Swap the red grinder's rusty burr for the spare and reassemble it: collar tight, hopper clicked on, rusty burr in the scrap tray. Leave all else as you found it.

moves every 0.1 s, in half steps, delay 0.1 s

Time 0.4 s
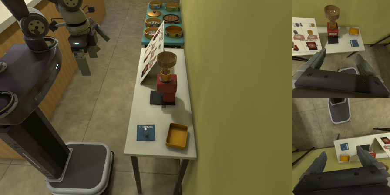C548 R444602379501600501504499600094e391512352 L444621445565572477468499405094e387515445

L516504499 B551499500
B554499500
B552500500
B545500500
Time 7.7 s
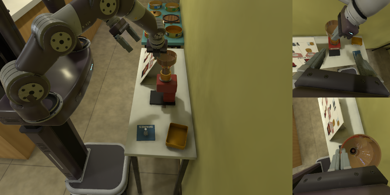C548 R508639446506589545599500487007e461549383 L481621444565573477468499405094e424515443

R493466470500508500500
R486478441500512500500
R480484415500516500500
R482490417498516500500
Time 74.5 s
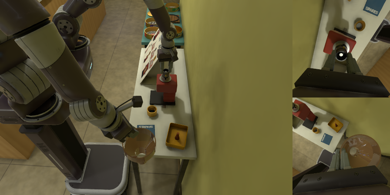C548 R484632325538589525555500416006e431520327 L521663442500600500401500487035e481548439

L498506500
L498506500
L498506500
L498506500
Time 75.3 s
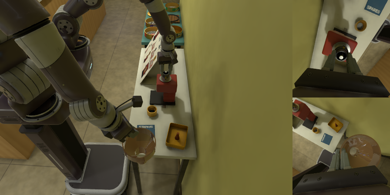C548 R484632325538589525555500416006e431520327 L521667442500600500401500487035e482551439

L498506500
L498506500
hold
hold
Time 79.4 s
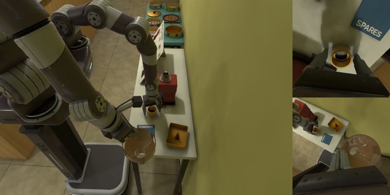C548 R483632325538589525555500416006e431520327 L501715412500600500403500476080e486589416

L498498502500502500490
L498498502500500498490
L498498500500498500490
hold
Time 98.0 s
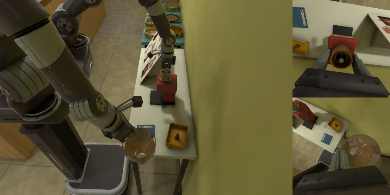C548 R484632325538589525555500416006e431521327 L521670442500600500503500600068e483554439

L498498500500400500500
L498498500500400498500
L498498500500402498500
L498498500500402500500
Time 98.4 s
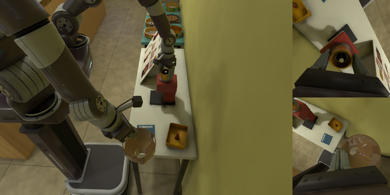C548 R484632325538589525555500416006e431521327 L521670442500600500432500574068e483554439

L498498500500400500500
L498500500500400500500
L498500500500408500500
L498498502500444500500
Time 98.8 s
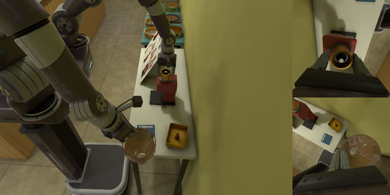C548 R484632325538589525555500416006e431521327 L521670442500600500401500516068e483555439

L498498502500480498500
L498498500
L498498500500502500460
L498498500500502500460
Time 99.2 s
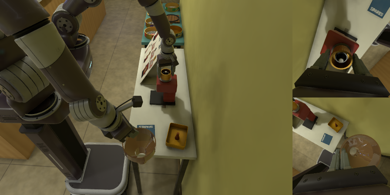C548 R484632325538589525555500416006e431521327 L521670442500600500402500480068e483554439

L498498500500500500490
L498498500500500500490
L498498500500500500490
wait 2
L498498500500542500500
L498498500500586500500
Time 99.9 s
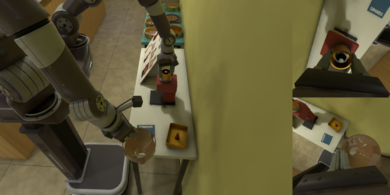C548 R484632325538589525555500416006e431521327 L521670442500600500402500481058e483554439

L498498500500600500500
L498498500500600500500
L498498500500600500500
L498498500500600500500
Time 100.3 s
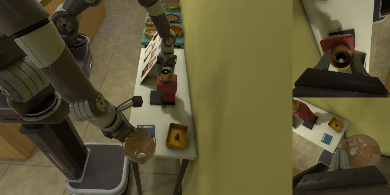C548 R484632325538589525555500416006e431521327 L521670442500600500413500550058e483554439

L498498500500600500500
L498498500500598500500
L498498500500598502500
L498498500500600502500
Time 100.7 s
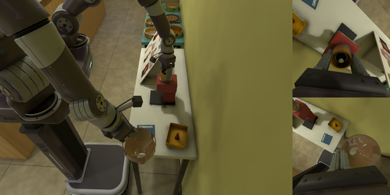C548 R484632325538589525555500416006e431521327 L521670442501600500472500596058e482554439

L498498500500600500500
L498498500500600500500
L498498500500600502500
L498498500500600502500
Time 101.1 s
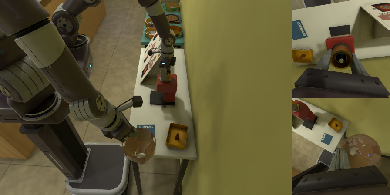C548 R484632325538589525555500416006e431521327 L521670442501600500547499588058e482554439

L498498500500600502500
L498498500500600502500
L498498500500600502500
L498498500500598502500
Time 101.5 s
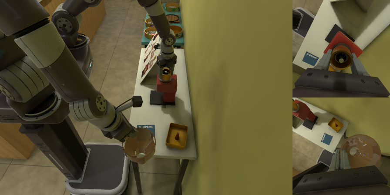C548 R484632325538589525555500416006e431521327 L521670442501600500595499530058e482555439

L498498500500598502500
L498498500500600502500
L498498500500600502500
L498498500500600502500
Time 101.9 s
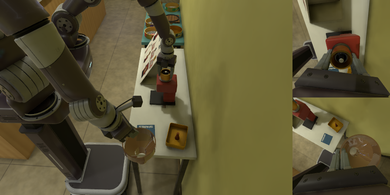C548 R484632325538589525555500416006e431521327 L521670442501600500590499455058e482555439

L498498500500600502500
L498498500500592502500
L498498500500556502500
L498498500500520502500
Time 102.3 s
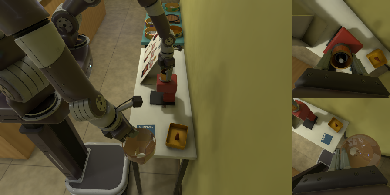C548 R484632325538589525555500416006e431521327 L521670442501600500543500410058e482555439

hold
hold
L498498500500498500510
hold
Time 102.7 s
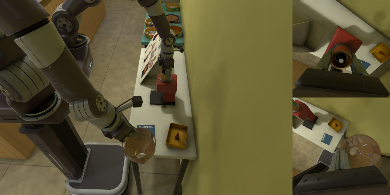C548 R484632325538589525555500416006e431521327 L521670442501600500527500404058e482555439

hold
hold
L496498500500494500500
L498498500500458500500
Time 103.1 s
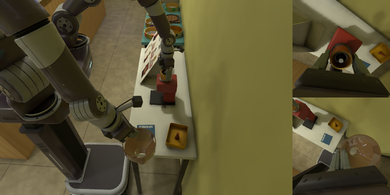C548 R484632325538589525555500416006e431521327 L521670442501600500528500404068e482555439

L498498500502418500500
L498498500502402500500
L498498500500400500500
L498498500500400500500
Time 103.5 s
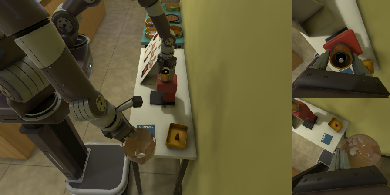C548 R484632325538589525555500416006e431521327 L521670442500600500578500437068e482555439

L498498502500400500500
L498498500500402500500
L498498500500402500500
L498500500500400500500
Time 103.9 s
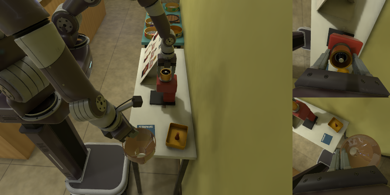C548 R484632325538589525555500416006e431521327 L521670442500600500600500509068e482555439

L498498500502400500500
L498498500502400500500
L498498500500400500500
L498498502500400500500
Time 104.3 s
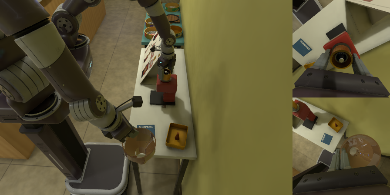C548 R484632325538589525555500416006e431521327 L521670442500600501572500569068e482555439

L498498502500402500500
L498498500500402498500
L498498500500400498500
L498498500500400500500
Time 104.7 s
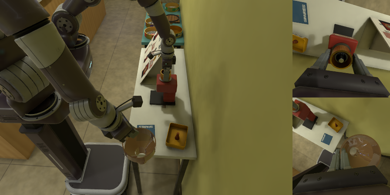C548 R484632325538589525555500416006e431521327 L521670442500600500494500600068e482555439

L498498500500400500500
L498498500500400500500
L498498500500400500500
L498498500500400500500
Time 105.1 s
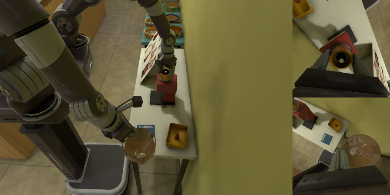C548 R484632325538589525555500416006e431521327 L521670442500600500426500567068e482555439

L498498500502402500500
L498498500502402500500
L498500500500408498500
L498500502500444498500
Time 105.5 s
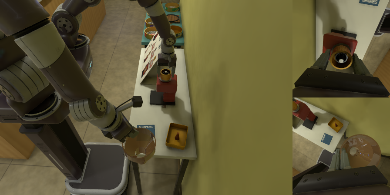C548 R484632325538589525555500416006e431521327 L521670442500600500400500506068e482555439

L498498502500480500500
hold
L498498500500502500484
hold
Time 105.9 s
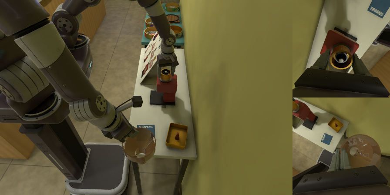C548 R484632325538589525555500416006e431521327 L521670442500600500402500480068e482555439

hold
hold
hold
hold
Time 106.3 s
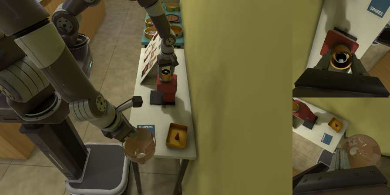C548 R484632325538589525555500416006e431521327 L521670442500600500402500481058e482555439

hold
hold
L498498500500542500500
L498498500500584500500
L498498500500596500500
